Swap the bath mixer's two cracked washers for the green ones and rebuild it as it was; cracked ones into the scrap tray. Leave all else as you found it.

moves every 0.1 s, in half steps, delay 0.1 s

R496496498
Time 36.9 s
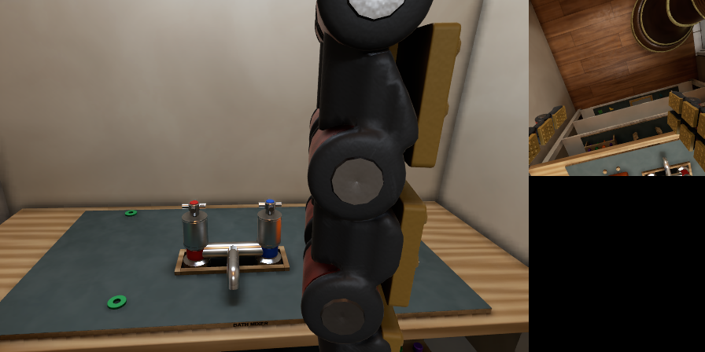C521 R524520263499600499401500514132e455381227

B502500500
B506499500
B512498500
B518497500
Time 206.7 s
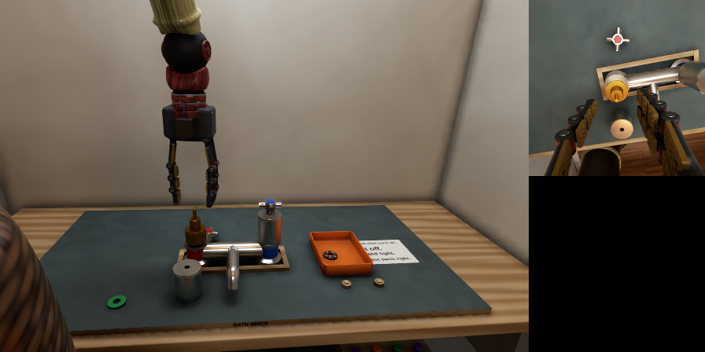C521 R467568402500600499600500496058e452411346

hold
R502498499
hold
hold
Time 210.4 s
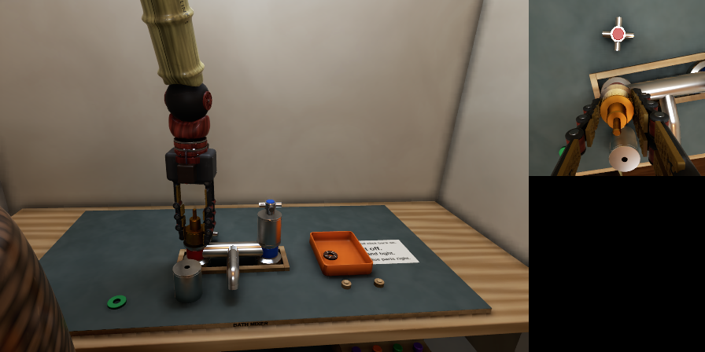C521 R467589402500600500600500495041e455427355

R498494494500454500500
R499494496500408500500
R499494496500380500500
R499494496502378499500
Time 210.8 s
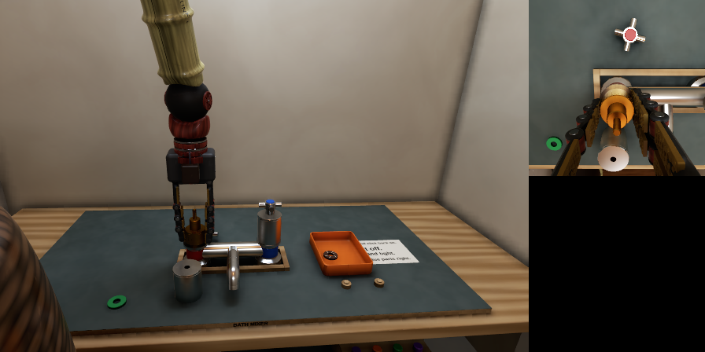C521 R467589402500600500597500524041e455427355

R498494497502378499500
R498494497501378497500
R498494497501378497500
R498494497502378499500
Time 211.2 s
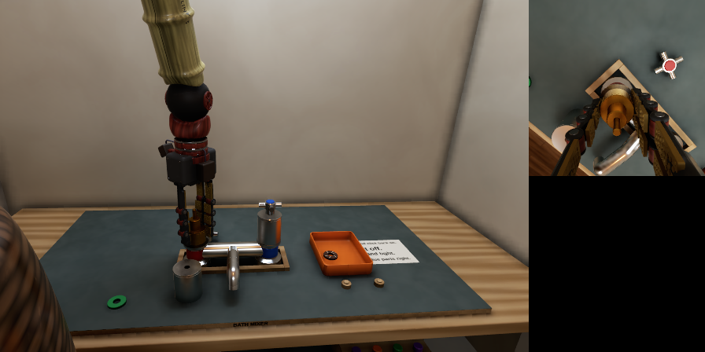C521 R467589402500600500548500588041e455427355

R498494497500378500500
R498494497500378500500
R498494497500378500500
R498494497500378500500
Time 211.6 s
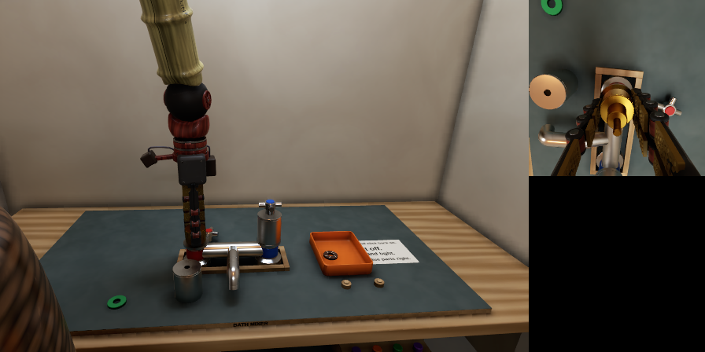C521 R467589402500600500466500594041e454427355

R498494497500378500500
R498494497500378500500
R498494497500378500500
R498494497500378500500
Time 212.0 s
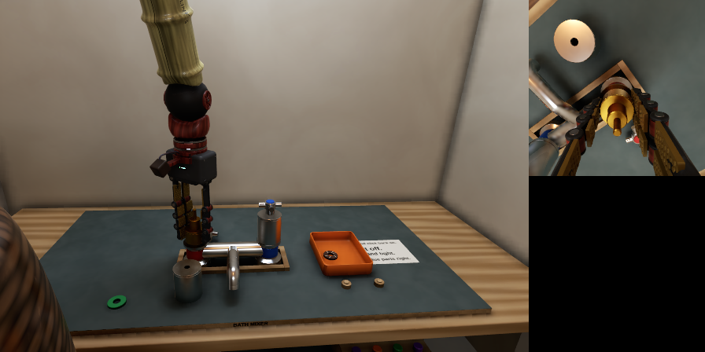C521 R467589402500600500408500538041e454427355

R498494497500378500500
R499494496499378498500
R498494494499378498500
R498494494501378497500
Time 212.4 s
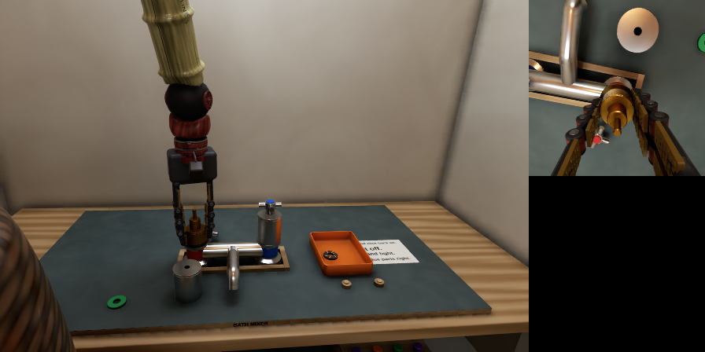C521 R467589402499600500410500457041e455427354

R498494494502376499500
R498494497502376499500
R498494497499378498500
R498494497499378498500
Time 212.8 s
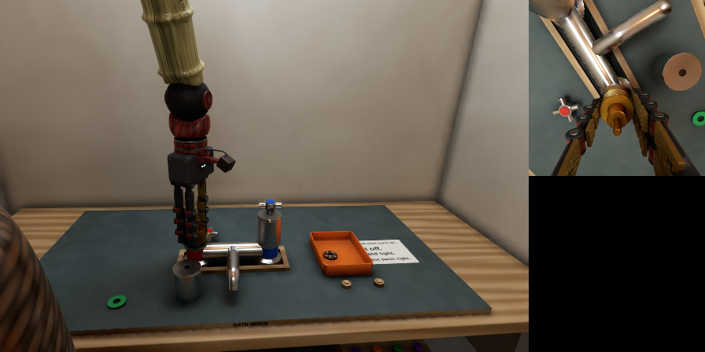C521 R467589402499600500472500404041e455427354

R499494496502378499500
R499494496502378499500
R499494496502378499500
R499494496500386500512
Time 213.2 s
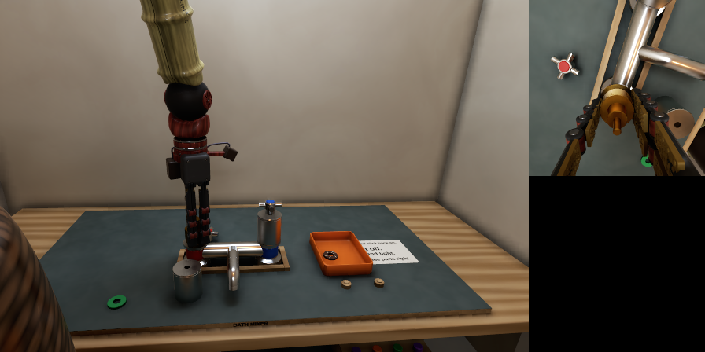C521 R467589402500600500553500415041e454427354

R499494496500424500500
hold
hold
hold
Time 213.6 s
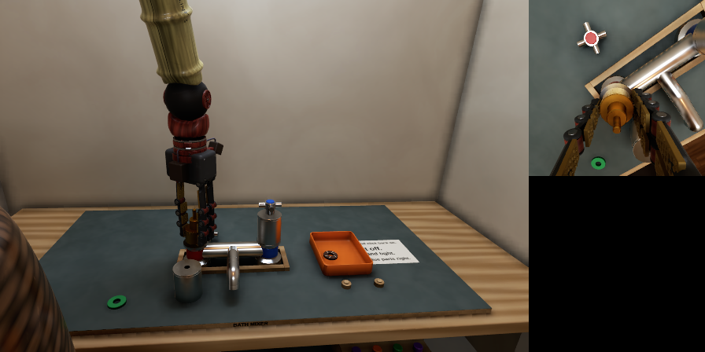C521 R466589402500600500589500455048e454426354

hold
hold
hold
hold
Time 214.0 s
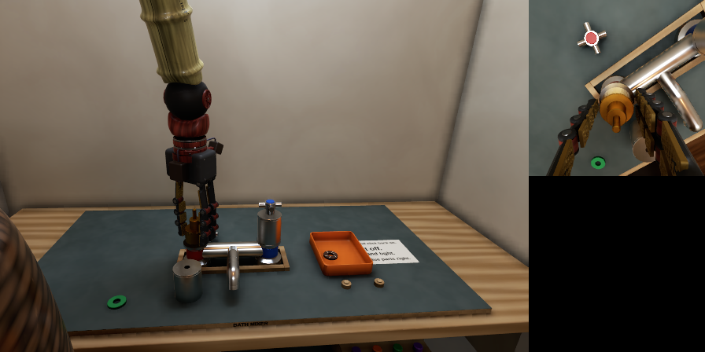C521 R467589402500600500589500454054e454427354

hold
R499496498500546500500
R499496498500592500500
R500496500501618502500
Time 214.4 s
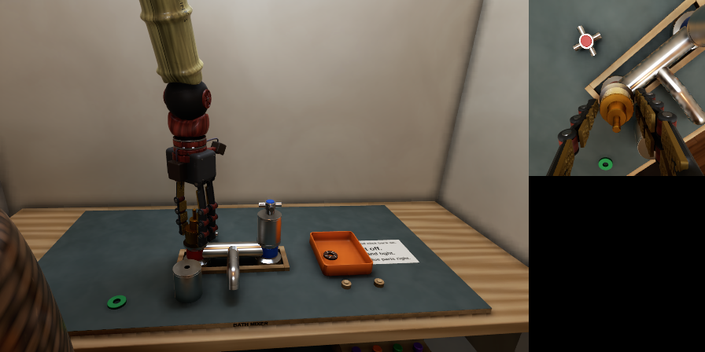C521 R466589402500600500572500430054e454427354

R502498499501620502500
R501498497500620500500
R501498497500620500500
R501496497500620500500
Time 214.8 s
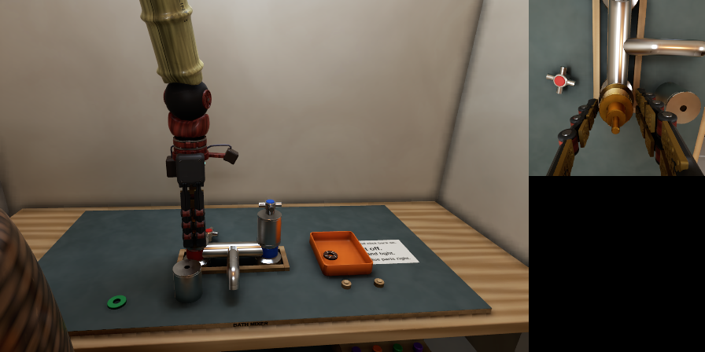C521 R466589402500600500507500400054e454427354

R501496497501622502500
R501496497501622502500
R501496497501620502500
R501498497498620501500
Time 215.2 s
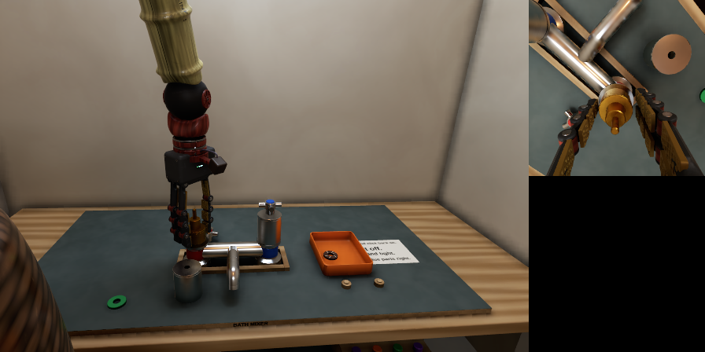C521 R466589402500600501430500428054e454426354

R499498498498620501500
R500498500500620500500
R502496499501620502500
R501496497501622502500
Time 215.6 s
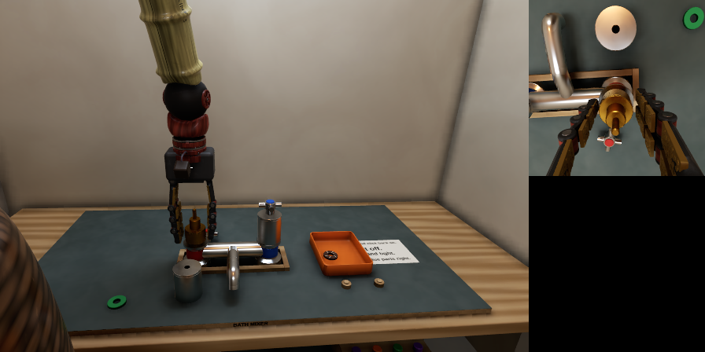C521 R466589402500600500400500503054e454427354

R501496497501622502500
R501496497500620500500
R501496497498620501500
R499498498499620503500
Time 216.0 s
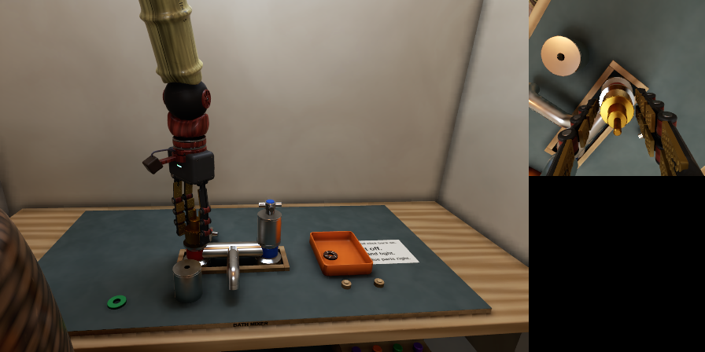C521 R467589402500600500435500576054e454426354

R500498500501620502500
R502496499500620500500
R501496497500620500500
R501496497501622502500
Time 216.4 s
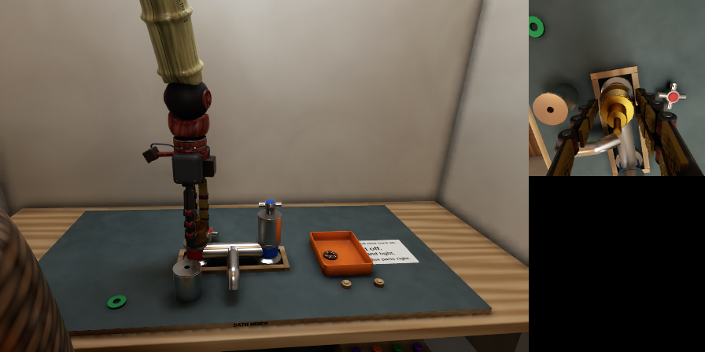C521 R467589402500600500513500599054e454427354

R499498498501622502500
R501496497500620500500
R499498498500620500500
R499496498500620500500
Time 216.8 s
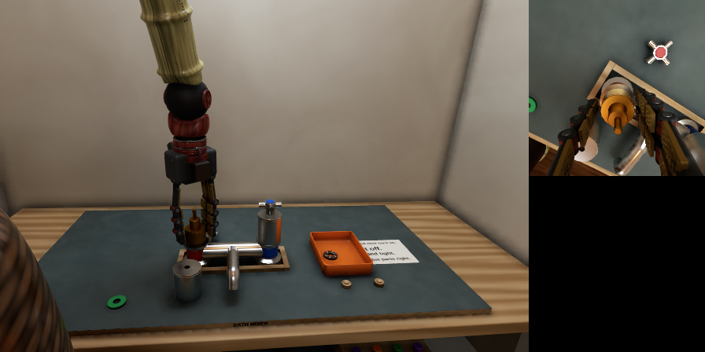C521 R467589402500600500583500556054e454427354

R499496498501614502500
R501496497501574502500
R502498499500532500500
R502498499
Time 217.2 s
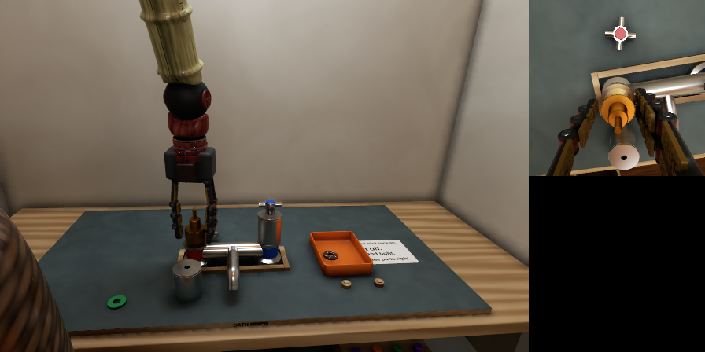C521 R466589402500600500600500496054e454426354

R501496497500500500460
R501496497500498500460
R501496497500498500460
hold
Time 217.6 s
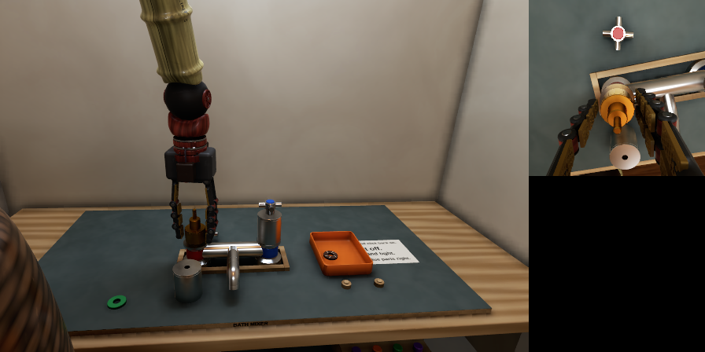C521 R467589402500600500600500495054e454427354

hold
R499496498500500500460
R499496498500500500460
R499496498500500500490
